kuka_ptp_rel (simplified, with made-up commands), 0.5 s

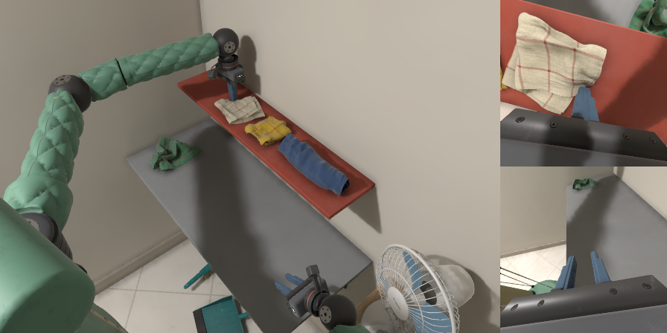R joints 63 47 -86 122 -84 33 -36, 581 37 155, -6 84 -53, 100 7 0, 28. L joints 88 69 -82 82 93 -92 17, 811 639 334, 5 -10 -99, -6 99 -11, 0. Torso joints 748. Base. Camera 208 -330 1164, 39 57 -72, 82 -57 0

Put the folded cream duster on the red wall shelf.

R: PTP_REL {A1 -0.01, A2 0.05, A3 0.00, A4 0.06, A5 -0.02, A6 -0.03, A7 0.00}
L: PTP_REL {A1 0.65, A2 -0.11, A3 -0.04, A4 0.77, A5 -1.46, A6 -0.86, A7 0.77}
L: GRIP(1.8)
